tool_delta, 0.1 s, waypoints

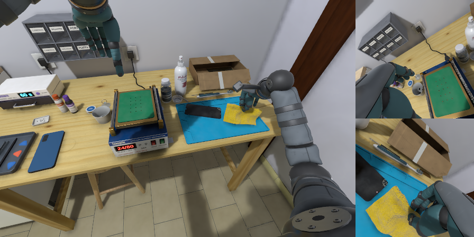R 273 415 473, 4 100 2, 2 -2 100, 0, tips 16 42 122, 21 56 124, 4 57 124, -13 54 122, -28 57 110. L -153 165 368, 0 100 0, 40 0 -92, 96, tips 15 12 123, 21 -106 124, 4 -106 125, -13 -107 122, -28 -104 102. Camera 1225, 0 71 71, 100 0 0

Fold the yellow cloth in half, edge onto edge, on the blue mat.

R497484482498502491501t500503499i500497499m500500500r500500500l500499500 L500500500500500500500
